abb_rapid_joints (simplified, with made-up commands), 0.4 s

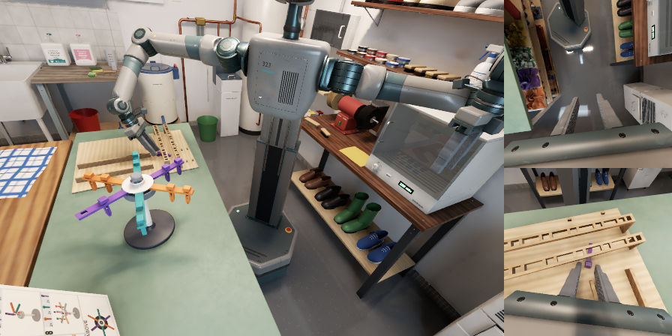R joints 51 92 -92 101 114 -60 59, 290 -534 917, -20 43 -88, 91 41 0, 32. L joints 106 93 -79 119 -77 115 -106, 362 552 1273, -1 1 -100, -70 71 1, 44. Torso joints 863. Base. Camera 1033 218 1595, -76 -24 -60, -37 92 10
T_ROB_R: MoveAbsJ [50.9,91.9,-91.7,101.4,114.1,-60.4,59.2], v10, fine, tool0;
T_ROB_R: g_MoveTo 32.0;
T_ROB_L: MoveAbsJ [106.3,92.7,-79.0,118.7,-76.8,114.6,-106.5], v10, fine, tool0;
T_ROB_L: g_MoveTo 43.6;
Set_torso [863.1];
Set_base [0.0,0.0,0.0];

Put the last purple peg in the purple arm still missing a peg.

T_ROB_R: MoveAbsJ [50.0,91.3,-92.3,101.6,113.7,-58.7,59.4], v30, fine, tool0;
